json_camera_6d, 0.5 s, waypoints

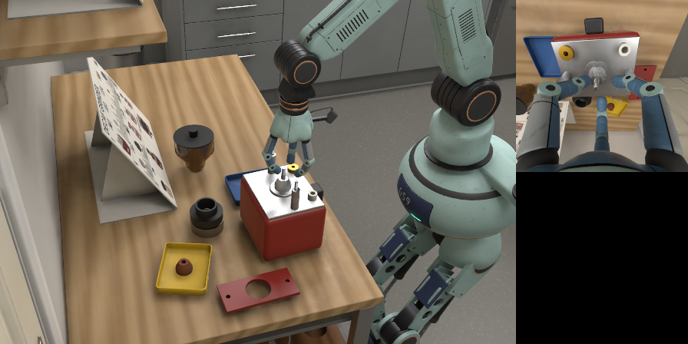R 68 -13 1307, -3 79 62, -21 60 -77, 35, tips 0 -27 146, 22 13 146, -22 12 147. Base. Camera 1002, 2 -79 -61
{"arm": {"position": [0.068, -0.013, 1.307], "rotation": [0.977, 0.156, -0.146, -0.211, 0.598, -0.773], "gripper": 0.035, "thumb": [0.000, -0.027, 0.146], "index": [0.022, 0.013, 0.146], "middle": [-0.022, 0.012, 0.147]}, "base": [0.000, 0.000, 0.000]}

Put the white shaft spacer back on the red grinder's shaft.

{"arm": {"position": [0.122, 0.020, 1.304], "rotation": [0.928, 0.251, -0.277, -0.372, 0.562, -0.739], "gripper": 0.021, "thumb": [0.000, -0.023, 0.146], "index": [0.018, 0.010, 0.146], "middle": [-0.017, 0.010, 0.146]}, "base": [0.000, 0.000, 0.000]}
